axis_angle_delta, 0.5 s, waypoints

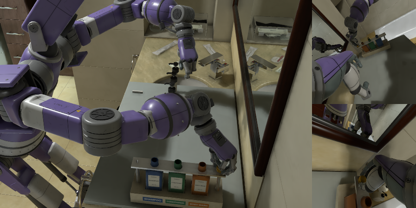R 667 -156 177, 0 0 -100, 84 -54 0, 18, tips 14 29 124, 24 63 125, 6 62 125, -10 41 57. L 519 204 277, 0 1 -100, -35 94 1, 32, tips 16 -15 109, 16 -79 109, 6 -44 74, -10 -40 66. Base. Camera 570 -843 921, -12 79 -60, 99 15 0

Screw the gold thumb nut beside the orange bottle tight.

right position: 0.0 0.1 0.1; rotation: 0.00 0.01 -1.00 26.7; gripper: 0.3; thumb: 0.2 1.2 -0.3; index: -0.1 -0.6 -0.2; middle: -0.1 -0.6 -0.3; ring: -0.1 0.1 -0.1
left position: 0.0 0.0 0.0; gripper: 3.2; thumb: 0.0 0.0 0.0; index: 0.0 0.0 0.0; middle: 0.0 0.0 0.0; ring: 0.0 0.0 -0.1
